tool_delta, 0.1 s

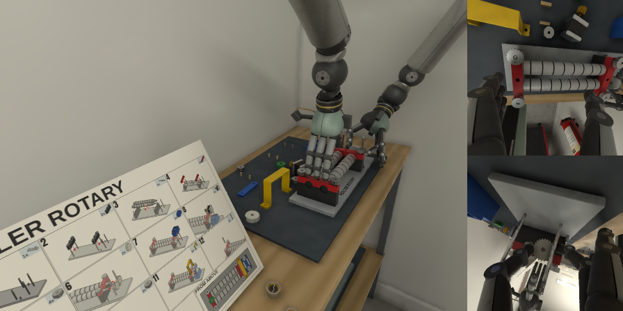R 388 400 848, -63 63 -44, 75 37 -55, 30, tips 0 -28 145, 23 88 140, 0 20 146, -23 84 143. L 235 339 678, 12 98 15, 61 -19 77, 126, tips 0 76 145, 23 -74 147, 0 -74 147, -23 -74 147. Base. Camera 473, -3 43 90, 100 6 0

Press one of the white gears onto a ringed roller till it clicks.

R498502504497498497485t500508498i500500499m500488496r500504497 L503500507500500500500 B500500500
